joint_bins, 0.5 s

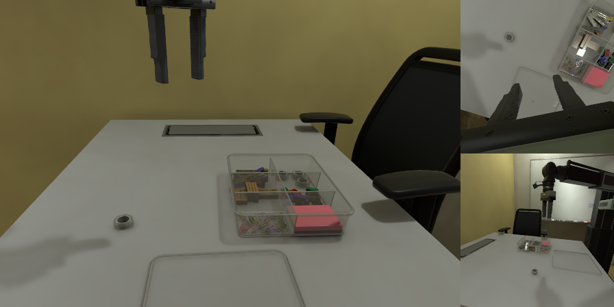R joints 57 258 0 -90 -1, 477 -648 328, -1 1 -100, -82 -57 0, 56. Torso joints 834. Camera 442 -151 404, -9 -91 -40, -100 9 3

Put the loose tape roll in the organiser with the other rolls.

116 174 128 128 211 129 128
